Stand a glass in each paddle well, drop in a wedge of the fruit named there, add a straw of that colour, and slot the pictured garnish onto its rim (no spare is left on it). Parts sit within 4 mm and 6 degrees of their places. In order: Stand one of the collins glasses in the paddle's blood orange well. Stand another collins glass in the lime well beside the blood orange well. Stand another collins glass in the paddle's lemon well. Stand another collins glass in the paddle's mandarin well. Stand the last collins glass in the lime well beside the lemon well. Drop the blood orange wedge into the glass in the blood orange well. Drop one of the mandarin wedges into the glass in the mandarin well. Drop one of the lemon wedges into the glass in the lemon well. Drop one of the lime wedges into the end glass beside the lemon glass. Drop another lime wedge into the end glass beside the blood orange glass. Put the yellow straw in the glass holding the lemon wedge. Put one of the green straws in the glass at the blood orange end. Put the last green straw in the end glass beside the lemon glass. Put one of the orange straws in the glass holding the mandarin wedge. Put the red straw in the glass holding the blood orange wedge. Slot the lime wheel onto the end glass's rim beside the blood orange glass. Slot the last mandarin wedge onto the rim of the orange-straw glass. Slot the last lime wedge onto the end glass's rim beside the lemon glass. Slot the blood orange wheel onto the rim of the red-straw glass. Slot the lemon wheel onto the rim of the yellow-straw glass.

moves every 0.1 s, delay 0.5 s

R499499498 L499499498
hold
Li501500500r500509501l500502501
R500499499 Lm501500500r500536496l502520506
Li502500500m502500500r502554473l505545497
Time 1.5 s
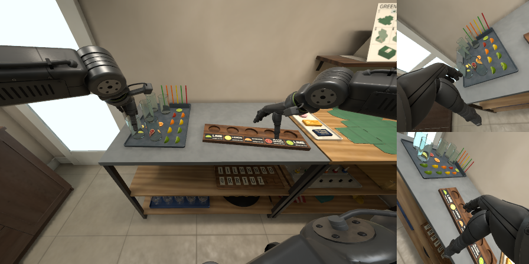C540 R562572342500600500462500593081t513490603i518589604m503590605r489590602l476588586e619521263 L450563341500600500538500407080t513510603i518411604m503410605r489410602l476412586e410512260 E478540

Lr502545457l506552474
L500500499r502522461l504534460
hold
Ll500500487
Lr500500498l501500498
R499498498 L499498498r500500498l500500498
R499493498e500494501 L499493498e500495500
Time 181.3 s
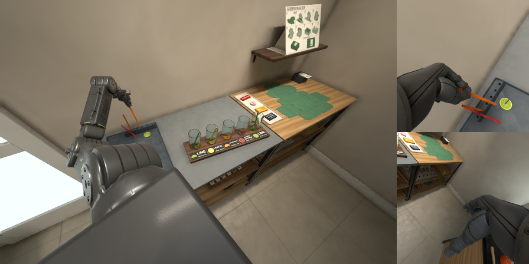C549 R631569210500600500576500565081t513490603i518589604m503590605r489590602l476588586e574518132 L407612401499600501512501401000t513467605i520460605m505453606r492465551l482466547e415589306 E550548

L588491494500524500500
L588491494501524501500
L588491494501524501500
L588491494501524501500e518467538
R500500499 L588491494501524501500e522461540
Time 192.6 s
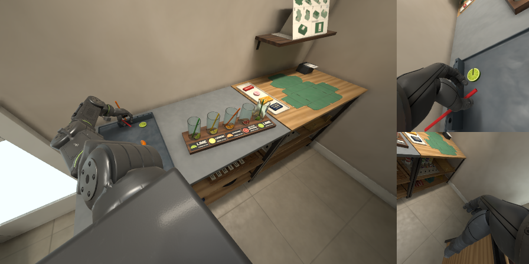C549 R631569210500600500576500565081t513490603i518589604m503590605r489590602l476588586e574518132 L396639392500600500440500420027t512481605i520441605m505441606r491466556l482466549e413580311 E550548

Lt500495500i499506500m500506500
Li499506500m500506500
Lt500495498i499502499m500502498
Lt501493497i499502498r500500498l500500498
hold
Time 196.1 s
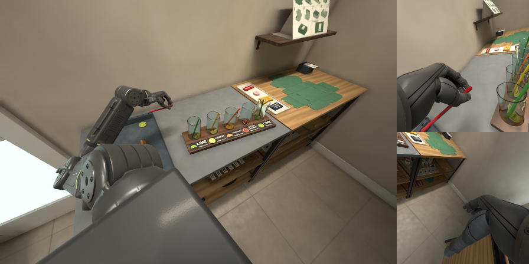C549 R631569210500600500576500565081t513490603i518589604m503590605r489590602l476588586e574518132 L470598382548586514482525405004t513470604i520453605m505453606r491466552l482467546e414598293 E550548

L581474520503482474500
L582474519503482475500
L583474518503482475500
L584474518503482475500
L585475518503482475500e612496496
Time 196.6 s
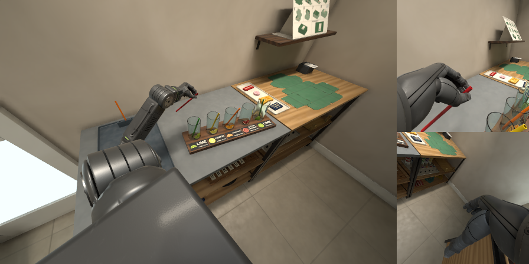C549 R631569210500600500576500565081t513490603i518589604m503590605r489590602l476588586e574518132 L502588391569566531515529405004t513470604i520453605m505453605r491466552l482467546e433608307 E550548

L585477517503482475500e600483498
L586480516503483475500e582472505
L584484516503483476500e566463514
L578493515503484477500e553459519
L567502514503486480500e546459517
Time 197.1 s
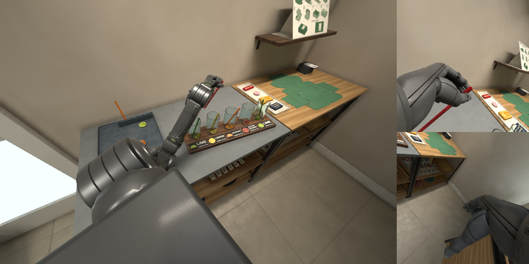C549 R631569210500600500576500565081t513490603i518589604m503590605r489590602l476588586e573518132 L532578400577539551546522414004t513470604i520454605m506454605r492465551l482467546e471617315 E550548

L549513510502489485500e535469509
L532520507502493490500
L517518503
L507512501
hold
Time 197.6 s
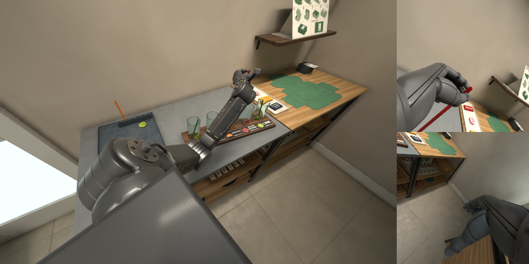C549 R631569210500600500576500565081t513490603i518589604m503590605r489590602l476588586e573518132 L561571408572514568568506427004t513470604i520454605m506454605r492465551l482467546e502607318 E550548

hold
hold
hold
hold
Lt500495499i500501500m500501500
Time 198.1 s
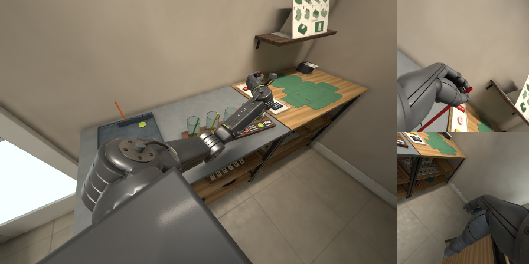C549 R631569210500600500576500565081t513490603i518589604m503590605r489590602l476588586e572518132 L578575412564500576576496436004t513470604i520454605m506454605r492465551l482467546e511599320 E550548

L497500500
L496500501
hold
hold
hold
hold
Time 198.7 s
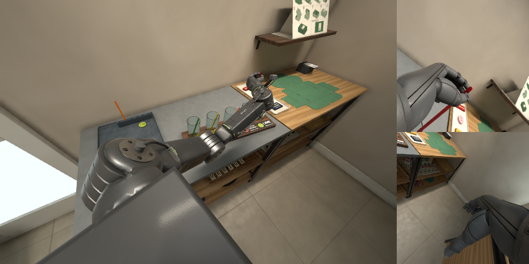C549 R631569210500600500576500565081t513490603i518589604m503590605r489590602l476588586e573518132 L578576412565500576576496436004t513470604i520453605m506453605r492465551l482467546e512599320 E550548

L495510498498500502500
L493522498495500504500
L496536501492500507500
L501546506490500510500
L507551510488500512500
L510553512487500512500
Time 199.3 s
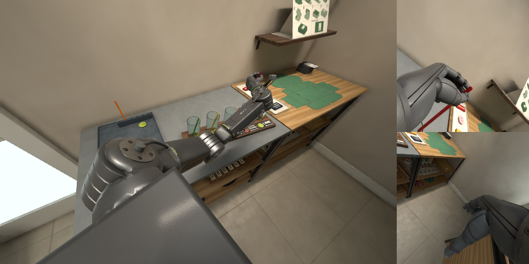C549 R631569210500600500576500565081t513490603i518589604m503590605r489590602l476588586e573518132 L577576412565500576576496436004t513470605i521453605m506453605r492465551l482467546e511599320 E550548

L511552512487501512500
L510548510488501511500t500496499
L506540507491501509500t500499500i500501500m500501500
L502530503493500506500t500501500i500499500m500499500
L499520500t500501500i500498500m500498500
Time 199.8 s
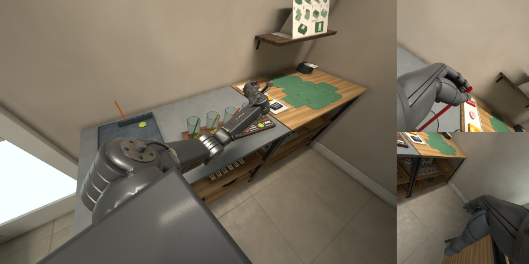C549 R631569210500600500576500565081t513490603i518589604m503590605r489590602l476588586e573518132 L578590413564514576577497436004t513470605i521453605m506453605r492465551l482467546e511600319 E550548

L498512499498500502500t500502500i500497500m500498500
L498507499t500503500i500497500m500497500
L498504499t500506500i500493500m500493500r500500501l500500501
Lt500507500i500492500m500492500r500500502
hold
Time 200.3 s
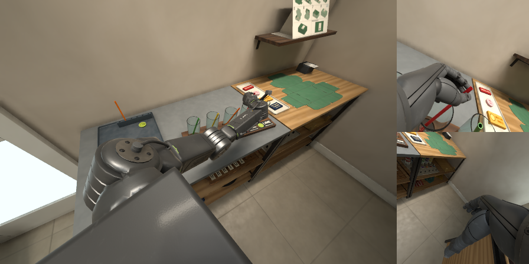C549 R631569210500600500576500565081t513490603i518589604m503590605r489590602l476588586e573518131 L581608417561533572577498436005t513471605i521453606m506452606r492465551l482467546e516594321 E550548

L498499500r500500502l500500501
L499496500i499499500l500500501
L500489502r500500502l501500501
L502480504l501500501
L500471504l501500501
